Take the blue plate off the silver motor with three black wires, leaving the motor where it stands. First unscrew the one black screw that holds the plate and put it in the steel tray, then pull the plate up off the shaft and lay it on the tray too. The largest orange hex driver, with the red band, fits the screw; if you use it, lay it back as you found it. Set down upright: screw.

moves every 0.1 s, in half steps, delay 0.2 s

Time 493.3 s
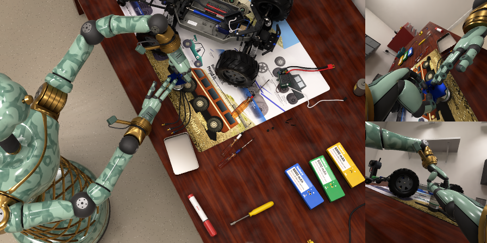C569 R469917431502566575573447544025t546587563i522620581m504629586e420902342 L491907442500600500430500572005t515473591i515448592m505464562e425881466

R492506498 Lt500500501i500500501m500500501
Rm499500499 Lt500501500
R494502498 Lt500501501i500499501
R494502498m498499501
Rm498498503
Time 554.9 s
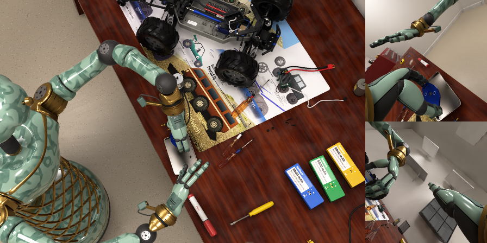C569 R503886354572545553526412540023t546587563i523620581m503627589e414890305 L488903389500600500464500593058t513496605i517426605m503425605e440872445

L496528484500506500500
L496528491500504500500t499484499i500510500
L495518495
hold
hold
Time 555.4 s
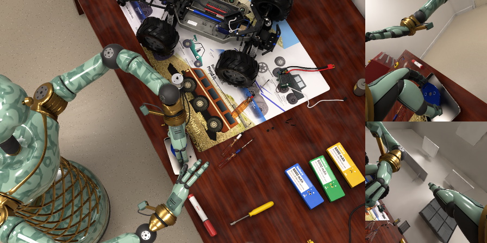C569 R503886354572545553526412540023t546587563i523620581m503627589e414890305 L488911385500600500471500596058t513496605i517426605m503425605e442875443

hold
L496508499
L496518499
L498520499
L498516499
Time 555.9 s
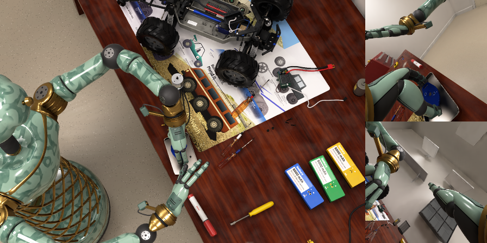C569 R503886354572545553526412540023t546587563i523620581m503627589e414890305 L488913385500600500470500596058t512496605i517426605m503425605e442876444

L496512499t502485499
L496510499
L496508499
hold
hold
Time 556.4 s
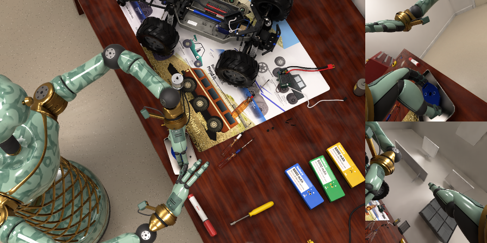C569 R503886354572545553526412540023t546587563i523620581m503627589e414890305 L488917385500600500470500596058t513496605i517425605m503425605e443877444

L496500499
hold
hold
L498500499
L498502499
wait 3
Lt500492500i500505500m500503500
Lt500499500i500500501m500500501
Lt500501500i500498500m500498500
Lt500503500i500497500m500497500
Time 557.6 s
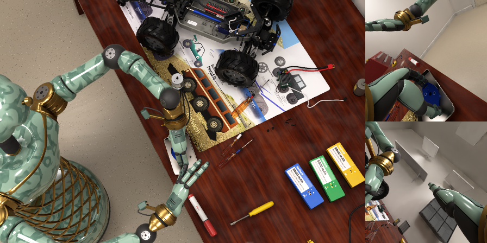C569 R503886354572545553526412540023t546587563i523620581m503627589e414890305 L488917385500600499470501596058t513496605i517425605m503425605e443877444

Lm500497500
hold
Lm500497500
hold
Lm500497500
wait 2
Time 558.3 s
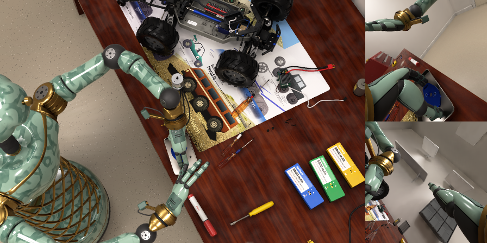C569 R503886354572545553526412540023t546587563i523620581m503627589e414891305 L488917385500600499470501596065t513499604i518422606m503422605e443878444

L496498499
L496492499
L496482499
L496472499m500501500
L496462501
L496450501t500503500i500497500m500498500e502490484
L490436506m500498500e500484484
